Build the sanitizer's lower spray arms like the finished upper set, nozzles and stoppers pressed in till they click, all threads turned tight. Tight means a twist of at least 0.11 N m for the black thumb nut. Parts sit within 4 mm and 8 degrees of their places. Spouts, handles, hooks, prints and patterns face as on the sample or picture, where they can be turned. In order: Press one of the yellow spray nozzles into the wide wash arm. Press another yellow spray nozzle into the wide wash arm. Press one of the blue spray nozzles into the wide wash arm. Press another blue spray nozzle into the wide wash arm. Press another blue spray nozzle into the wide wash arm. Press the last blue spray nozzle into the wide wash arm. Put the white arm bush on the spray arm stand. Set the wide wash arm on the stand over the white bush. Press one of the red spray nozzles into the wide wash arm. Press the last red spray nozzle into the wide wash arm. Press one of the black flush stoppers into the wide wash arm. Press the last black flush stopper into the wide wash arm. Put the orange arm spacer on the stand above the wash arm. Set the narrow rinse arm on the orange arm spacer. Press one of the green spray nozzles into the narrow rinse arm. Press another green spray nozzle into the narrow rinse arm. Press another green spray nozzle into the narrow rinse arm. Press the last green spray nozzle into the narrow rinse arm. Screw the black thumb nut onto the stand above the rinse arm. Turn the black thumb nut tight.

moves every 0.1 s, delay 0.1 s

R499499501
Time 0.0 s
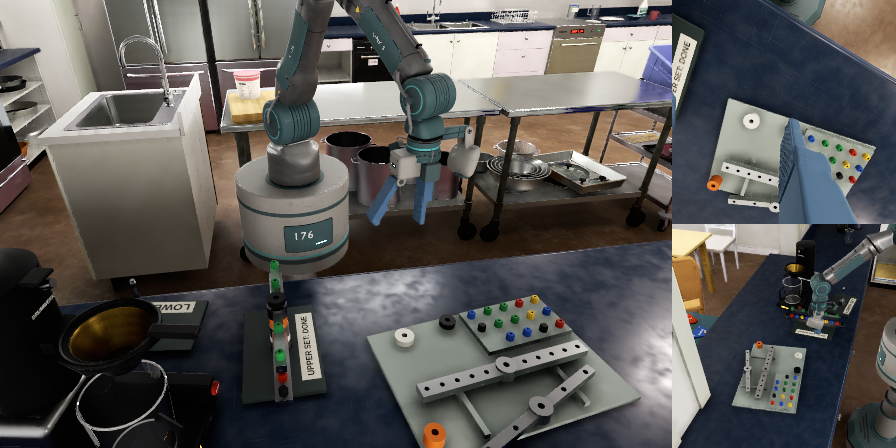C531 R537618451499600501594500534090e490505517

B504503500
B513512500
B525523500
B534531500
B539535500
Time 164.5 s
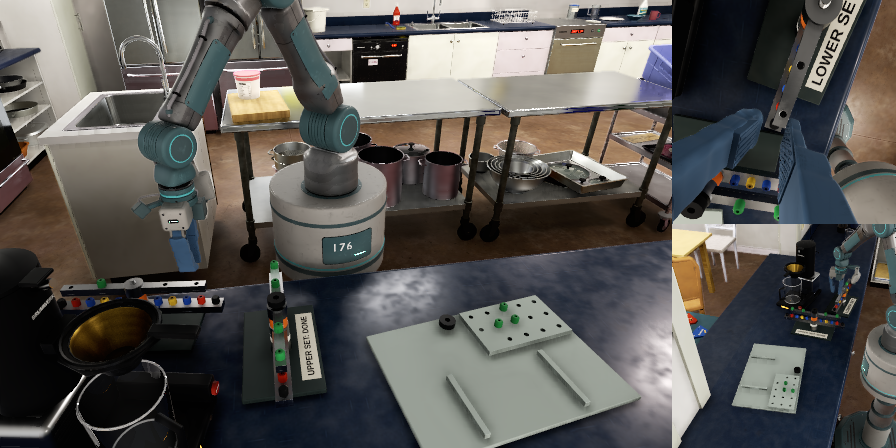C531 R425634439499600500493500600023e465507498

R566495500500498499500
R566497500500498499500
R565498500500497499500
R565499500500497499500
R566500500500497498500
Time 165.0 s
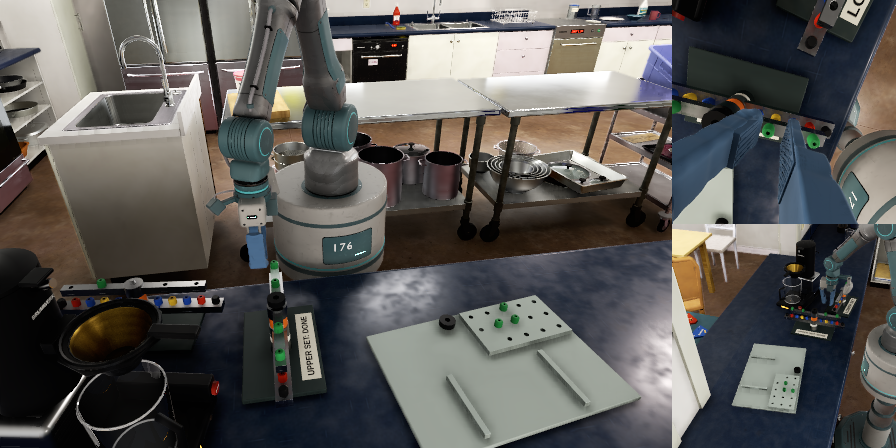C531 R460632438499600501488499599023e481502503

R566503500
R565508500500498499500
R564513499500497499500
R564516499
R564517499500498498500
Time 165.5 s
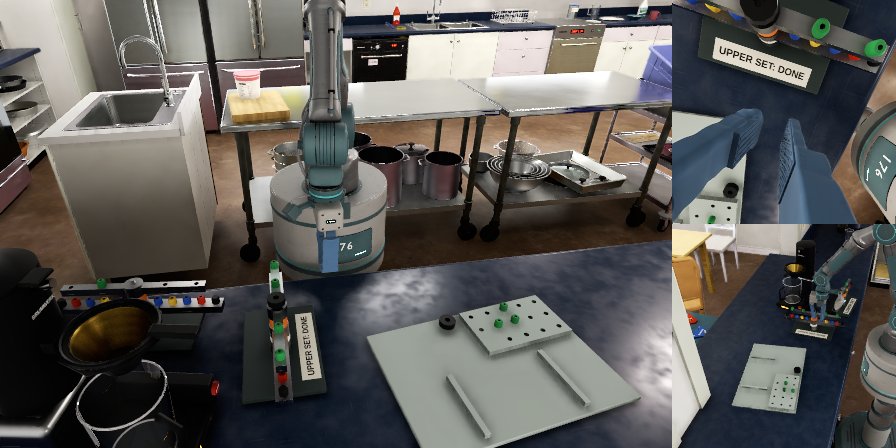C531 R494636438499600501483499599023e494502501

R564517500500497499500
R563517500500497499500
R563517500
R563517499500498498500
R564517499500497498500
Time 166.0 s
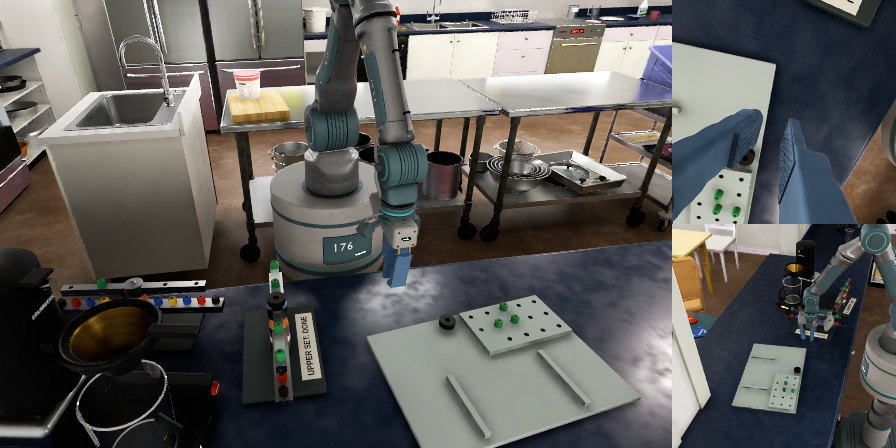C531 R527645437498600501479499598023e509507493

R564517499499497499500
R564517499499498499500
R563518499500498499500
R562518499500497498500
R558516499
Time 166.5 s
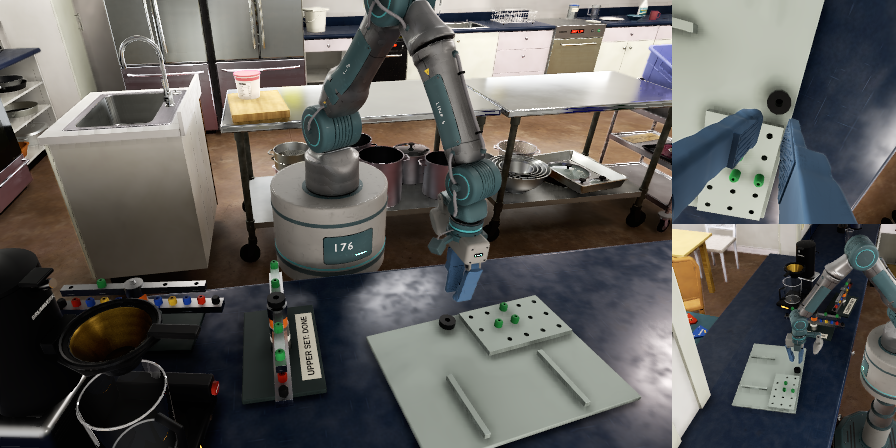C531 R561655437498600501475499597023e529517486

R553514499500498499500
R545512499500498499500
R536511499
R525510500
R516509500500499499500
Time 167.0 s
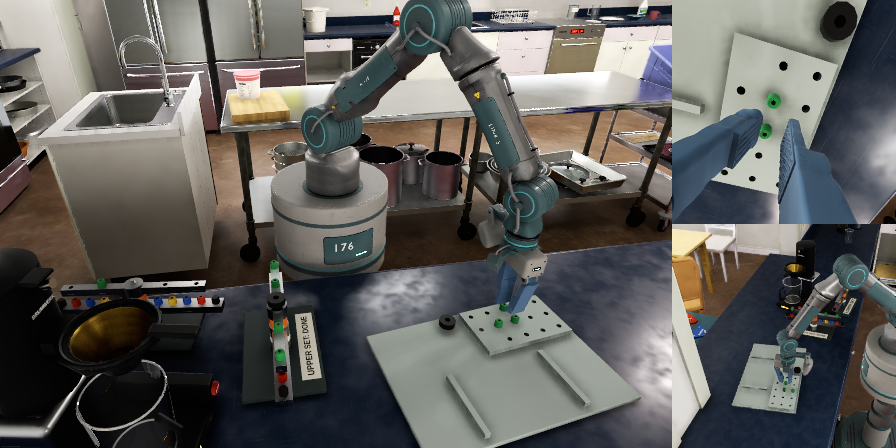C531 R588662436499600501472499596023e545528483

R508505500
hold
hold
hold
hold
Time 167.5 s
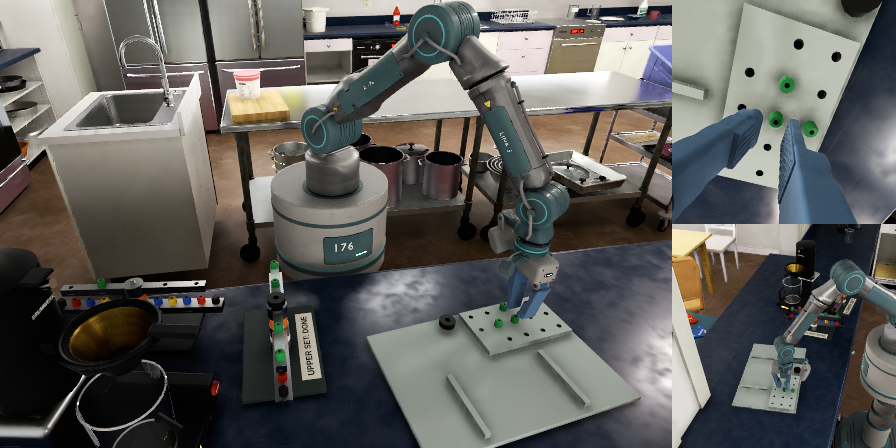C531 R592665436499600501471499596023e548532483

hold
R498498500
R497498500
hold
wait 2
R499505501
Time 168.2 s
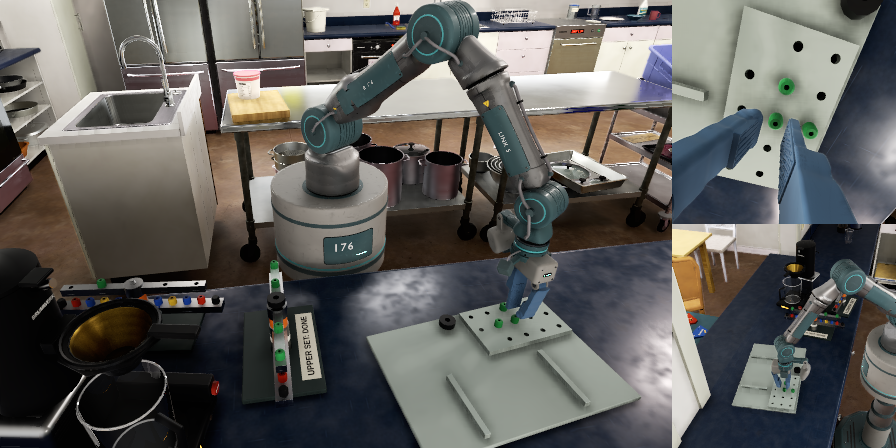C531 R592665436499600501471499596023e547531482

R499512501
R499514501
R498512501
R498507500
R499502499499500499477
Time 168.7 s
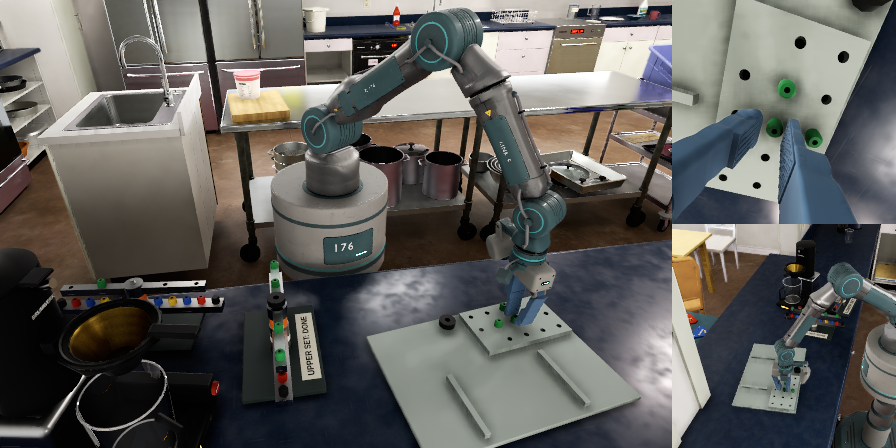C531 R592671436499600501471499596023e549535481

R500500499
R499499500
hold
hold
hold
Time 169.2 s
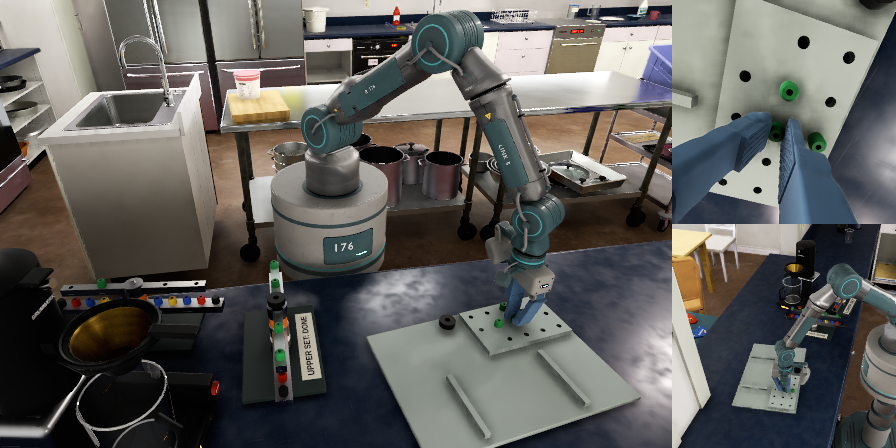C531 R592672435500600500471500596014e549535480

R499497501
R499489501
R496480501
R485471501500501500500
R471468501
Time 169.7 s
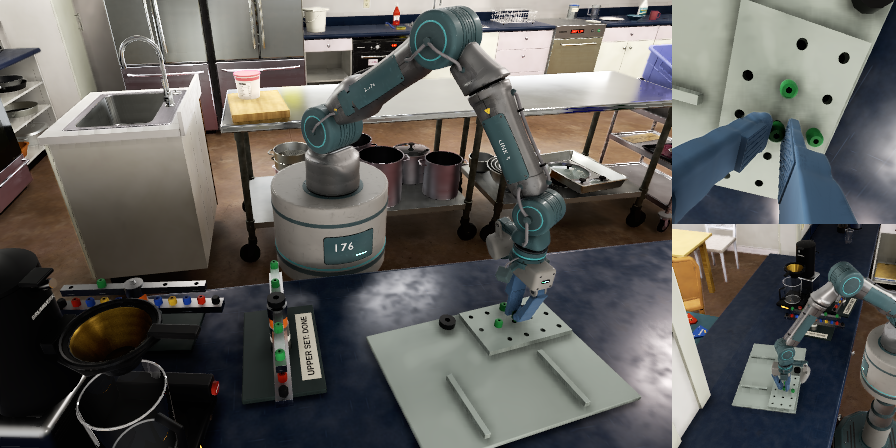C531 R592668436500600500471500596013e548533482

R455471501501502500500
R443478502501503501500
R438482502500503501500
R438482502500502501500
R438482503500502501500
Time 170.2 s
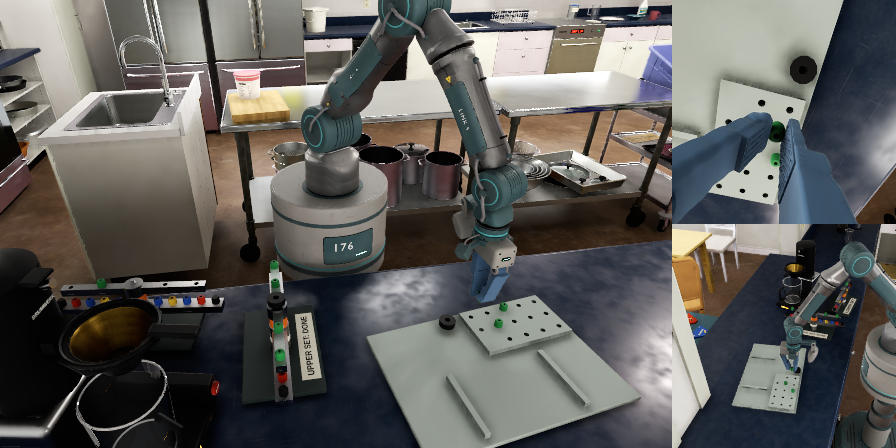C531 R568655436500600500475500597013e531518486

R437482502500503501500
R437482502500503501500
R437482502500503501500
R438483502500503501500
R438483502
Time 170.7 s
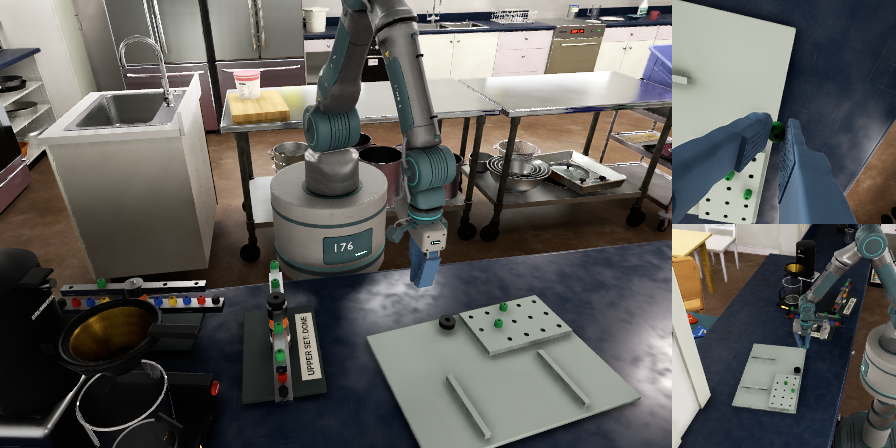C531 R535646437501600500479500598013e512508493

R438482502500502501500
R438482502500503502500
R438482502500503502500
R438483502500503501500
R438483502500503501500
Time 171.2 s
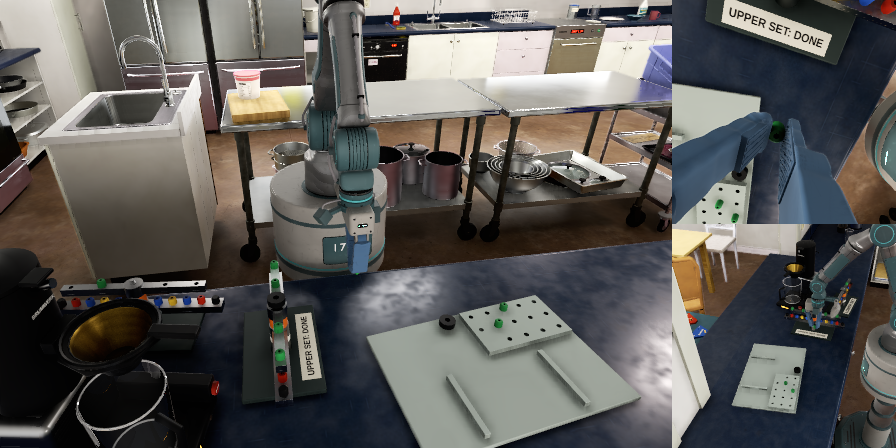C531 R503637438501600500484500599013e496502501

R438483502501503502500
R437488502501503502500
R436494502500502501500
R436498502500502501500
R436499502500503502500
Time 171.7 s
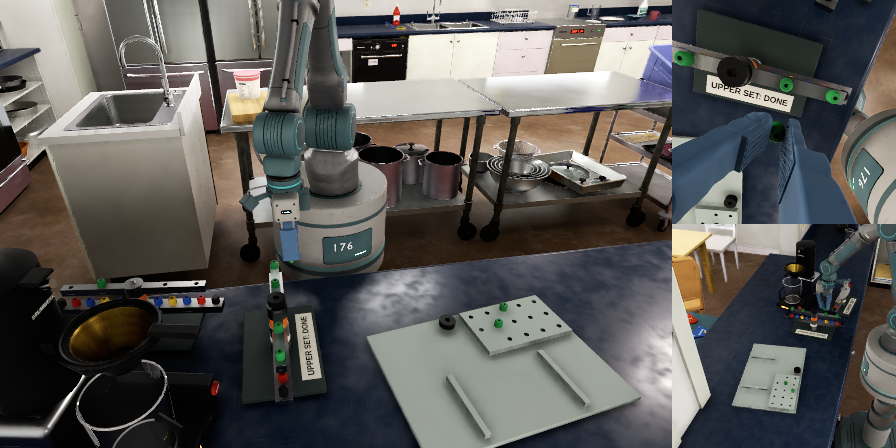C531 R469630439502600501489500599013e485501505

R436501502500503502500
R436503502500503501500
R436505502500503501500
R437507502500503502500
R442508502500502502500
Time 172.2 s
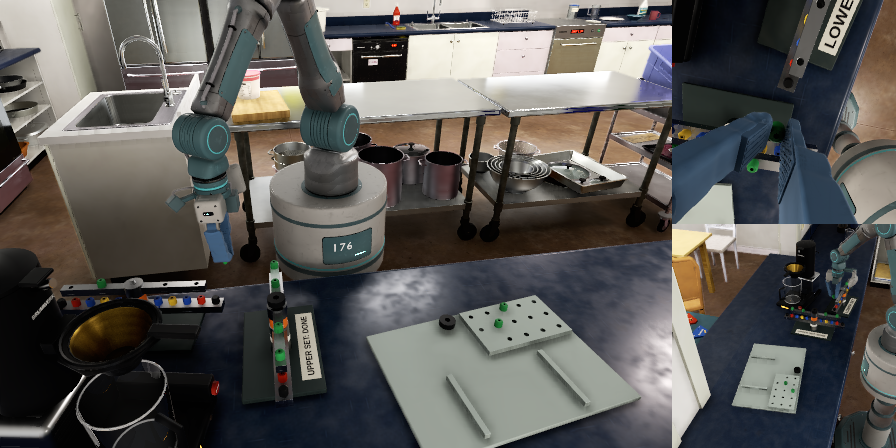C531 R436631440502600501494500600013e470505501

R448507502500502501500
R455506502500502501500
R463506501
R474507501500501502500
R483506501
